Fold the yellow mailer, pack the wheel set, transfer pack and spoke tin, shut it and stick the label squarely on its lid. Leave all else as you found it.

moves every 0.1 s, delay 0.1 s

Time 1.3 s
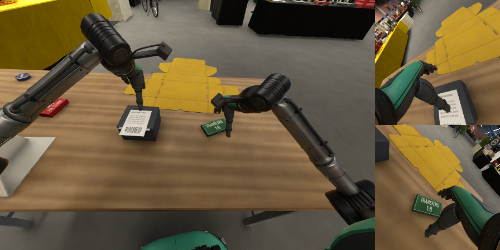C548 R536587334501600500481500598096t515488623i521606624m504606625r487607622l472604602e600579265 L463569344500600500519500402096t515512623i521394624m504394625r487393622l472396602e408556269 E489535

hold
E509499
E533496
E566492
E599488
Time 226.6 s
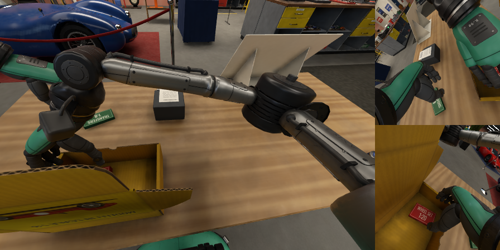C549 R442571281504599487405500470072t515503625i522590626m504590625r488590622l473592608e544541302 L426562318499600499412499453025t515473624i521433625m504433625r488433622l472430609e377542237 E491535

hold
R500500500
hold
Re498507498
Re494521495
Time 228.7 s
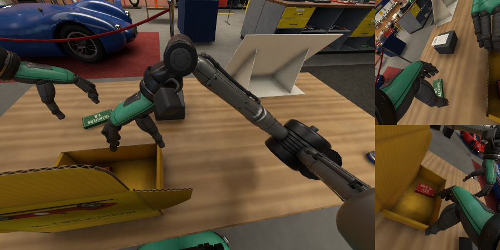C549 R476569295500599486400500496096t515491624i521602625m504602625r488603622l472602604e566565294 L423566324501600499439500421084t515502625i521403626m504404626r488404622l472405607e376541233 E491535

R551497521500511500500 L495506510501482500500i500497500l500495497
R550496521500511500500 L495506509500482500500t500501500r500499500
R550496521499511499500 L496506509500482500500
R550497522499511499500 L496506510500482500500l499496498
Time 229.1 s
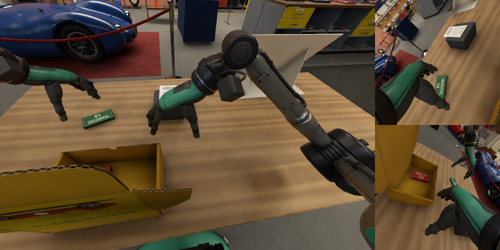C549 R497568305498599486401499513096t515491624i521602625m504602625r488603622l472602604e586565287 L421569329502600499462500407096t515509624i521398625m504398626r488397621l473402605e376542233 E491535

R550498522500511500500e534496476 L495506510500482500500
R551498521500511500500e532496475 L495506509501482500500
R551499521500511499500e531492474 L496506509501483500500
R550500521500512499500 L496506509500483500500
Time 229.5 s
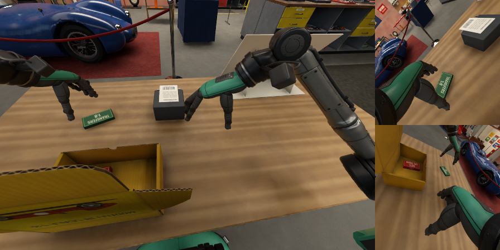C549 R519567314495599487404500529096t515491624i521602625m504602625r488603622l472602604e602563276 L419572333502600500489501401096t515508624i521398625m504398626r488397621l472400604e376543235 E491535

R550502522500512499500 L495505510500482500500
R550504521500511500500 L495507509500482500500
R550504521500511500500 L495506509500482500500
R550504521500511499500 L496506510500482500500
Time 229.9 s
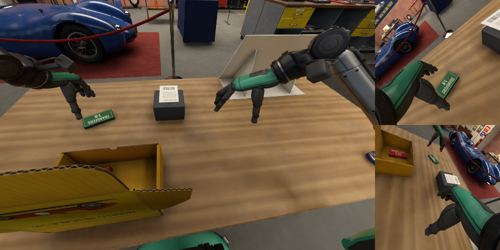C549 R541568323493599488411499546096t515491624i521602625m504602625r488603622l472602604e614558265 L417575337503600501516500401096t515508624i521398625m504398626r488397621l472400604e378545239 E491535

R550504521500511499500 L496506510501482500500
R550505521500512500500 L495506510501482500500e506502513
R550505521500512500500 L495506509500482500500
R550505521500511499500 L496505509500484500500
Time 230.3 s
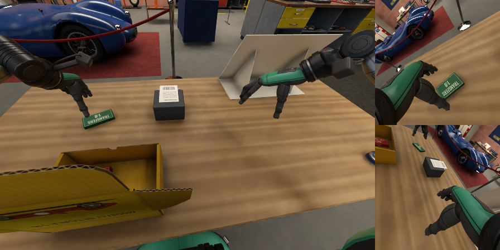C549 R563570333491599489420500560096t515491624i521602625m504602625r488603622l472602604e621552256 L415577342503600502542501409096t515508624i521398625m504398626r488397621l472400604e381547245 E491535

R550504521500511499500 L497503506500490500500
R550504521500511500500
R550504520500511500500 L500500499
R549505520500511499500
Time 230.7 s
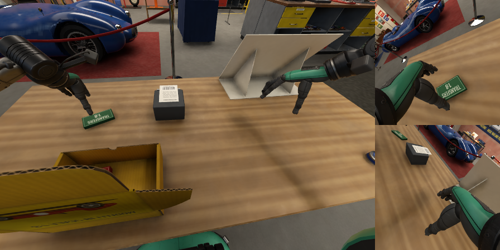C549 R585572342489599490431500573096t515491624i521602625m504602625r488603622l472602604e622550253 L414579344503600502553500415096t515508624i521398625m504398626r488397621l472400604e383548248 E491535

R549505521500512499500
R546504520500511499500
R528502512500506499500
R509501504
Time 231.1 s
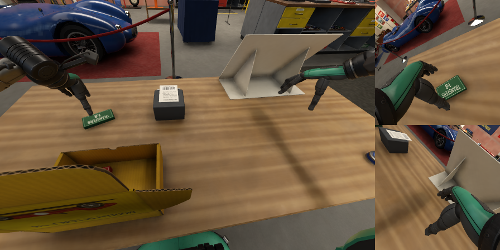C549 R605573350488599492444500583096t515491624i521602625m504602625r488603622l472602604e621549256 L414579344503600502553500415096t515508624i521398625m504398626r488397621l472400604e383548248 E491535

hold
hold
hold
hold
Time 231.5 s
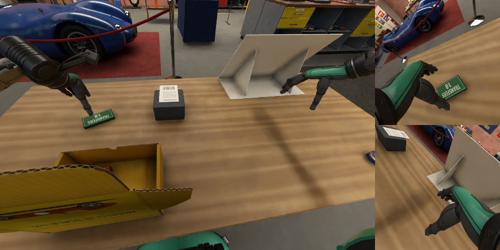C549 R606574351489599492444500583096t515491624i521602625m504602625r488603622l472602604e621550257 L414579344503600502553500415096t515508624i521398625m504398626r488397621l472400604e383548248 E491535

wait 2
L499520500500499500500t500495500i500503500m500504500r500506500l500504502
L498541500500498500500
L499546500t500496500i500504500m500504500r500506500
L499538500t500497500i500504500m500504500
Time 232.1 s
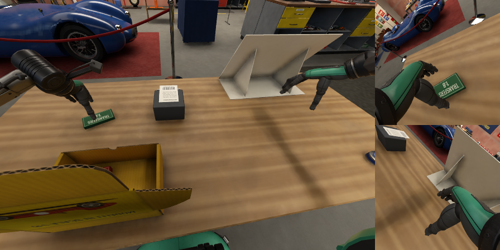C549 R606574351489599492444500583096t515491624i521602625m504602625r488603622l472602604e621550257 L413588344503600502554500416088t515504625i521401626m504401626r488402621l472403606e383551247 E491535

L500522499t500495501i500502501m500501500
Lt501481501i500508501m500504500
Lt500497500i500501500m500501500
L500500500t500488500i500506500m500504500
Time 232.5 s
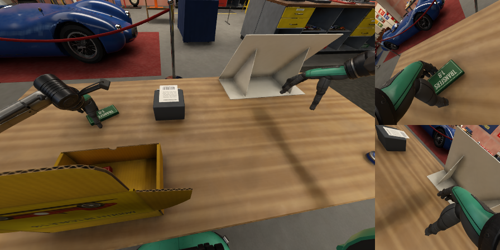C549 R606574351489599492444500583096t515491624i521602625m504602625r488603622l472602604e621550257 L413598344503600502554500416076t515496625i521406627m504404626r488404621l473404607e384554246 E491535

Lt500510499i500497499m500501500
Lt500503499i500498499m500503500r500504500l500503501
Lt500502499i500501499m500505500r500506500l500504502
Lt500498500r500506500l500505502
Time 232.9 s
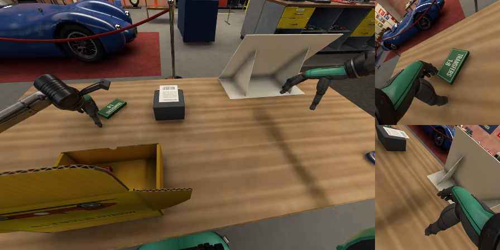C549 R606574351489599492444500583096t515491624i521602625m504602625r488603622l472602604e621550257 L413598344503600502554500416075t515496625i521407626m504406625r488405621l473405607e384554246 E491535

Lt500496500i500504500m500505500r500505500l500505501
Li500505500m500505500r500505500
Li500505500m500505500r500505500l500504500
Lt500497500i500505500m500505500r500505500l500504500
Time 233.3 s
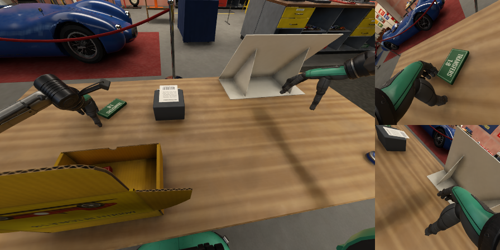C549 R606574351489599492444500583096t515491624i521602625m504602625r488603622l472602604e621550257 L413598344503600502554500416064t515491625i520413625m504413625r488414621l473413609e384554246 E491535

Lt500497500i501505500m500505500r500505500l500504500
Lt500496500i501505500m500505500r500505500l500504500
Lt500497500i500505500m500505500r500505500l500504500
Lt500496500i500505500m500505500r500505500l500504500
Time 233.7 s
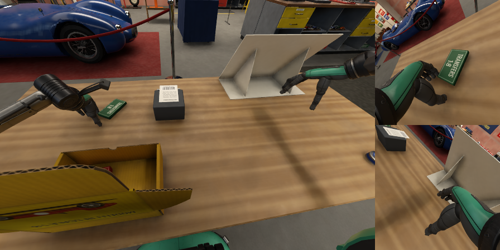C549 R606574351489599492444500583096t515491624i521602625m504602625r488603622l472602604e621550257 L413598344503600502554500416056t515488625i521418625m504418625r488419621l473418609e384554246 E491535

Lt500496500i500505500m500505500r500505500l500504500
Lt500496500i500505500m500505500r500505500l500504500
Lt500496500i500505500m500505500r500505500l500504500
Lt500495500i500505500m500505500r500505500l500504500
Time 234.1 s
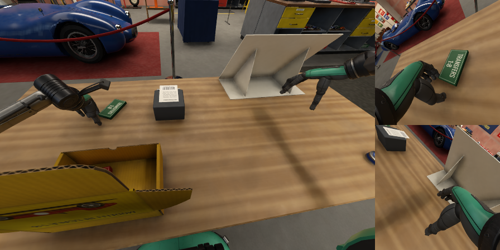C549 R606574351489599492444500583096t515491624i521602625m504602625r488603622l472602604e621550257 L413598344503600502554500416045t515484625i521424625m504424625r488426621l473424609e384554246 E491535

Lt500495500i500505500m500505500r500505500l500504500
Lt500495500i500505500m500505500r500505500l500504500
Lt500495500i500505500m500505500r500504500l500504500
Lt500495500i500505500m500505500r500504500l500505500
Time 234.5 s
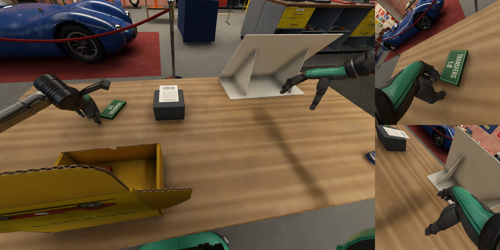C549 R606574351489599492444500583096t515491624i521602625m504602625r488603622l472602604e621550257 L413598344503600502554500416033t515478625i521431625m504430625r488432621l473429609e384554246 E491535

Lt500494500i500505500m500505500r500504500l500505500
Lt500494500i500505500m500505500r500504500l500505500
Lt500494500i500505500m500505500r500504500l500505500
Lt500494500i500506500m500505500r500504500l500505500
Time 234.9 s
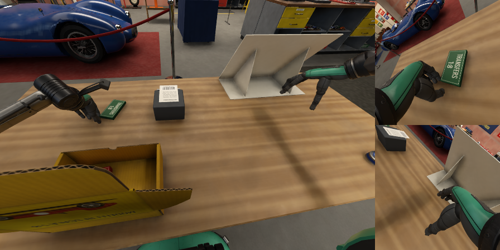C549 R606574351489599492444500583096t515491624i521602625m504602625r488603622l472602604e621550257 L413598344503600502554500416020t515472625i521437626m504437625r488438621l473435609e384554246 E491535

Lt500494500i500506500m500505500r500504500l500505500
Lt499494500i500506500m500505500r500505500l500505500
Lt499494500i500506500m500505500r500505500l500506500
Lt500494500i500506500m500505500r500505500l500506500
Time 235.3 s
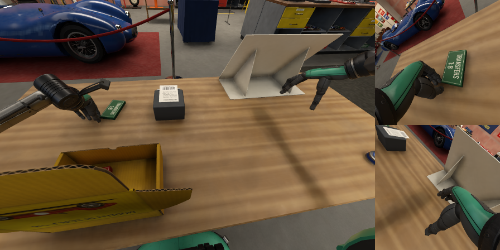C549 R606574351489599492444500583096t515491624i521602625m504602625r488603622l472602604e621550257 L413598344503600502554500416005t515464625i521445626m504444626r488444622l472442609e384554246 E491535

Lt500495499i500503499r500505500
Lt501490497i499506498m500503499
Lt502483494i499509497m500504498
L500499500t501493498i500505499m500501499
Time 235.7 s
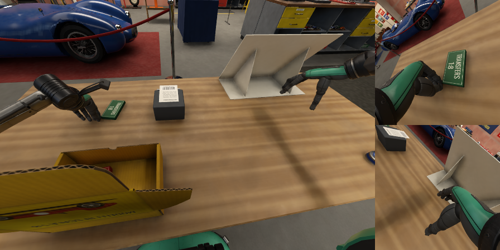C549 R606574351489599492444500583096t515491624i521602625m504602625r488603622l472602604e621550257 L413598344503600502554500416000t515458624i521448626m504448625r488449622l472447609e384554246 E491535

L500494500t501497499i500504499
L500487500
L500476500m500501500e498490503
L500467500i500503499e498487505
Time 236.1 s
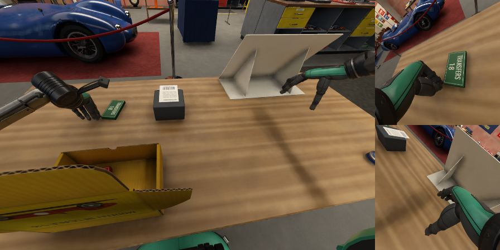C549 R606574351489599492444500583096t515491624i521602625m504602625r488603622l472602604e621550257 L413595344503600502554500416000t515458624i521449626m504449625r488450622l472447609e384554246 E491535

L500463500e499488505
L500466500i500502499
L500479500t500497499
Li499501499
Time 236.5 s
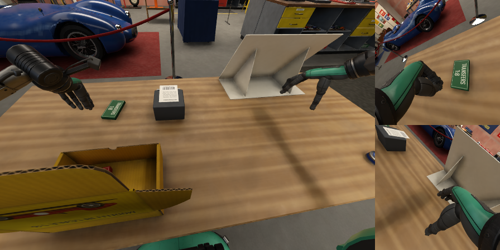C549 R606574351489599492444500583096t515491624i521602625m504602625r488603622l472602604e621550257 L413581344503600502554500416000t515459624i522450626m504449625r488450622l472447609e383549248 E491535

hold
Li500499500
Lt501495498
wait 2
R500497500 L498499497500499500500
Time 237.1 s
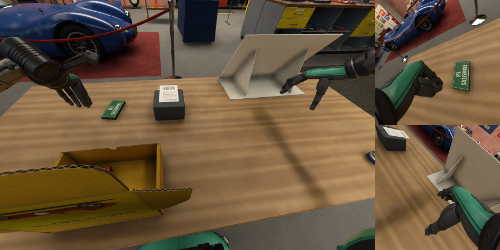C549 R606574351489599492444500583096t515491624i521602625m504602625r488603622l472602604e621550257 L413579344503600502554500416000t514460624i521451625m504449625r488450622l472447609e383548249 E491535

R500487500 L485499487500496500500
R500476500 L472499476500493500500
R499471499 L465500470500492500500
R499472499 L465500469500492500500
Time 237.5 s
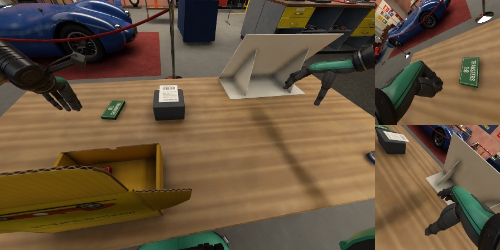C549 R606567351489599492444500583096t515491624i521602625m504602625r488603622l472602604e621548258 L405579337503600503560500420000t514460624i521451625m504449625r488450622l472447609e380547243 E491535

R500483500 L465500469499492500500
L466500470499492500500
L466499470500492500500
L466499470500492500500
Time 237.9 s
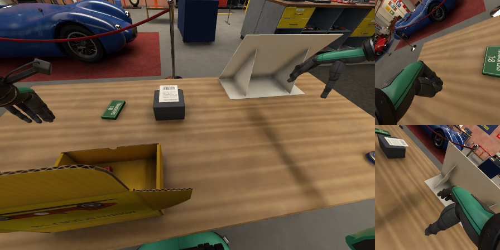C549 R606561351489599492444500583096t515491624i521602625m504602625r488603622l472602604e620547260 L390579324502600503569500428000t514460624i521451625m504449625r488450622l472447609e374541227 E491535

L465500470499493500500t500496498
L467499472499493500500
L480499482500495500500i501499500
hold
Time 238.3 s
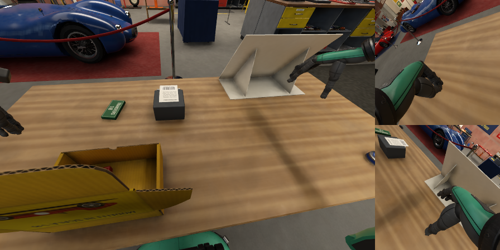C549 R606561351489599492444500583096t515491624i521602625m504602625r488603622l472602604e620547261 L376579311502600503577500436000t513460624i521451625m504449625r488450622l472447609e373531210 E491535

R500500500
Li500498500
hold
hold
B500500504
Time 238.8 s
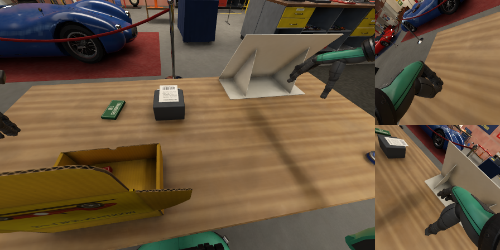C549 R606561351489599492444500583096t515491624i521602625m504602625r488603622l472602604e620547260 L376579311502600503577500436000t514460624i522451625m504449625r488450622l472447609e372531210 E491535

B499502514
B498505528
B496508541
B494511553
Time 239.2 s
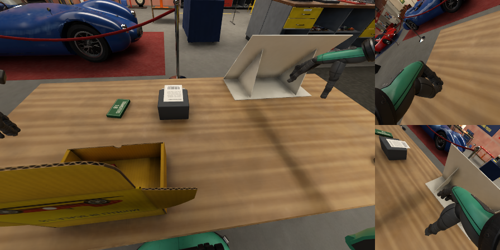C549 R606562351488599492444500583096t515491624i521602625m504602625r488603622l472602604e619547260 L375579311502600503577500436000t514460624i522451625m504449625r488450622l472447609e372531210 E491535

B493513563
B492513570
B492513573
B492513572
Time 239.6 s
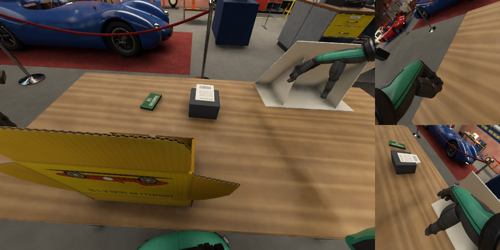C549 R606561351489599492444500583096t515491624i521602625m504602625r488603622l472602604e618547263 L376579311502600503577500436000t514460624i522451625m504449625r488450622l472447609e372531206 E491535

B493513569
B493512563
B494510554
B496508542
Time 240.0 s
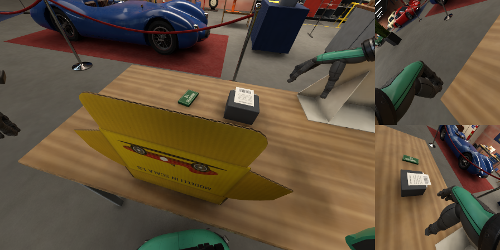C549 R606561351489599492444501583096t515491624i521602625m504602625r488603622l472602604e619547262 L376579311502600503577500436000t513460624i522451625m504449625r488450622l472447609e372531207 E491535

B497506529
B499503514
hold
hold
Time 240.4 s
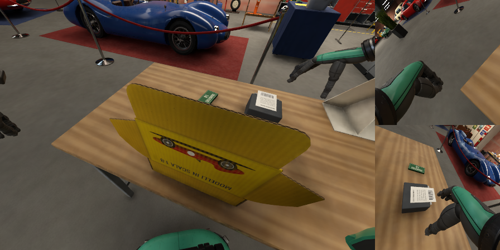C549 R606561351489599492444501583096t515491624i521602625m504602625r488603622l472602604e620547261 L376579311502600503577500436000t513460624i522451625m504449625r488450622l472447609e373531210 E491535

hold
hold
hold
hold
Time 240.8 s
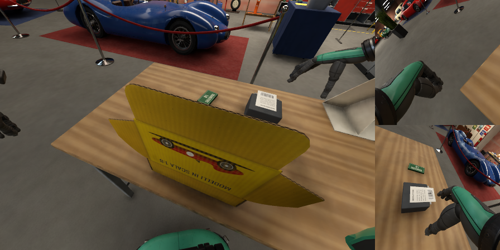C549 R606561351489599492444500583096t515491624i521602625m504602625r488603622l472602604e620547260 L376579311502600503577500436000t513460624i522451625m504449625r488450622l472447609e372531210 E491535

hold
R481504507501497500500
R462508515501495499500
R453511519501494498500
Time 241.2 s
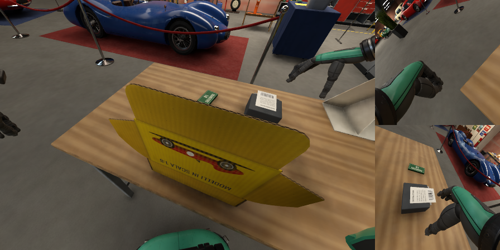C549 R603562352489599492443500582096t515491624i521602625m504602625r488603622l472602604e619548262 L375579311502600503577500436000t514460624i522451625m504449625r488450622l472447609e372531210 E491535

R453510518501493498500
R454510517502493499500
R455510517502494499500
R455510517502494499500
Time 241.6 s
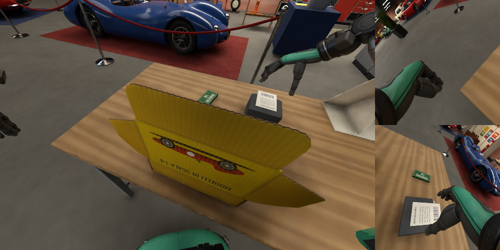C549 R583567360492599493435500576096t515491624i521602625m504602625r488603622l472602604e612553271 L376579311502600503577500436000t514460624i522451625m504449625r488450622l472447609e373531210 E491535

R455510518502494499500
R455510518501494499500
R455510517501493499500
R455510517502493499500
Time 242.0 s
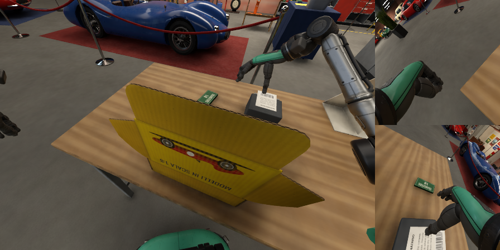C549 R564571368494600494428500570096t515491624i521602625m504602625r488603622l472602604e601556281 L376579311502600503577500436000t514460624i522451625m504449625r488450622l472447609e372531210 E491535

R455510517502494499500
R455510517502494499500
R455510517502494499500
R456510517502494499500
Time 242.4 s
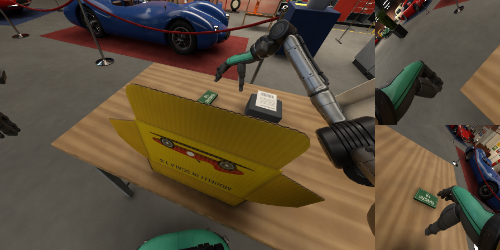C549 R544576375497600495422500562096t515491624i521602625m504602625r488603622l472602604e588557290 L376579311502600503577500436000t514460624i522451625m504449625r488450622l472447609e372531210 E491535

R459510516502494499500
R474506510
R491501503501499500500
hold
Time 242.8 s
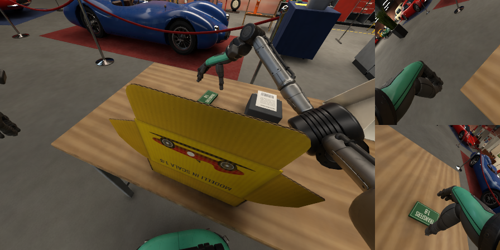C549 R528580382498600496417501556096t515491624i521602625m504602625r488603622l472602604e575554297 L376579311502600503577500436000t514460624i522451625m504449625r488450622l472447609e373531210 E491535

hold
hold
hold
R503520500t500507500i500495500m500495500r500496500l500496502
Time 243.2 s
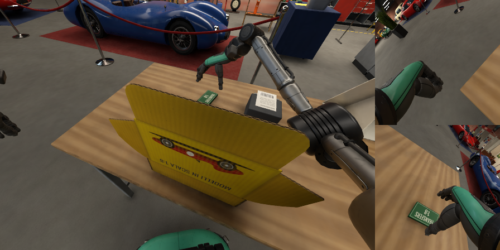C549 R528580382498600497417500556096t515491624i521602625m504602625r488603622l472602604e575555297 L376579311502600503577500436000t514460623i522451625m504449625r488450622l472447609e372531210 E491535

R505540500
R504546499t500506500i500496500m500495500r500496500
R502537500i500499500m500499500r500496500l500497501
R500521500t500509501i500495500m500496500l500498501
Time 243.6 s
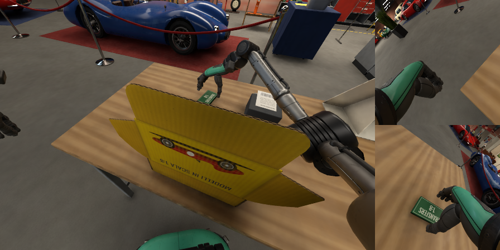C549 R529596382498600497417500556083t515498624i521597626m504597625r488598622l472598606e575561294 L376579311502600503577500436000t514460623i522451625m504449625r488450622l472447609e372531210 E491535

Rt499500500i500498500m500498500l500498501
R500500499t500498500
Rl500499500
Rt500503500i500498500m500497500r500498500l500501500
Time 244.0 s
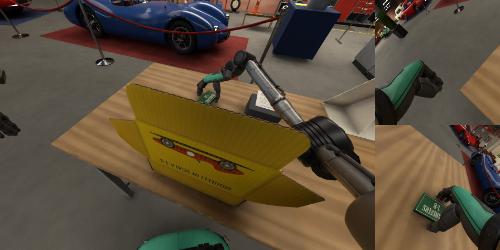C549 R529599382498600497417500556079t515500625i521594626m504595625r488596622l472596607e575562294 L376579311502600503577500436000t514460623i522451625m504449625r488450622l472447609e373531210 E491535

Ri500496500m500495500r500496500l500496502
Rt500504500i500496500m500495500r500496500l500491503
Rt500504500i500496500m500495500r500496500l500497501
Rt500504500i500496500m500495500r500496500l500497501
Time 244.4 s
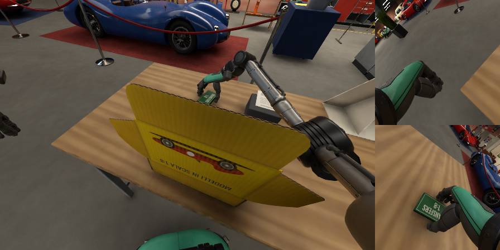C549 R529599382498600497417500556073t515503625i521591626m504591625r488592622l472591609e575562293 L376579311502600503577500436000t514460623i522451625m504449625r488450622l472447609e372531210 E491535

Rt500504500i500496500m500495500r500496500l500494500
Rt500504500i500496500m500495500r500495500
Rt500504500i500496500m500495500r500496500
Rt500504500i500496500m500495500r500495500l500495500
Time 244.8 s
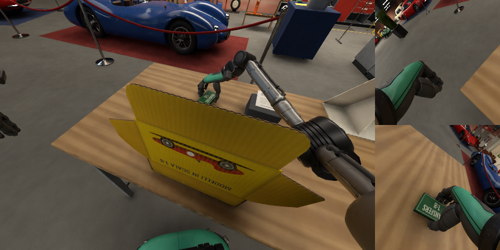C549 R529599382498600497417500556063t515508625i521586626m504585625r488587622l473584609e575562294 L376579311502600503577500436000t514460623i522451625m504449625r488450622l472447609e372531210 E491535

Rt500504500i500496500m500495500r500495500l500495500
Rt500504500i500495500m500495500r500495500l500495500
Rt500499500i500495500m500501500r500495500l500495500 Li500499500
Rt500501500i500500499m499500500r500495500l500499500
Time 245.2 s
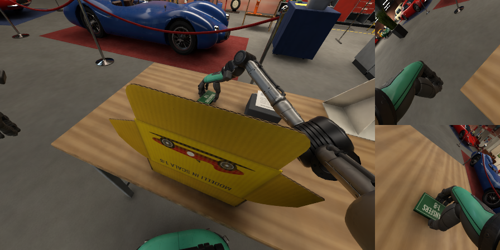C549 R529599382498600497417500556056t515510625i521581626m504581625r488581622l473578609e575562294 L376579311502600503577500436000t514460623i522451625m504449625r488450622l472447609e372531210 E491535

Rt500510500i500498500m500498500l500501500
Rt501519498i500494499m500496499r500499500
Rt501522497i500490499m500495499r500497499
Rt500520497i500489499m500494499r500496499
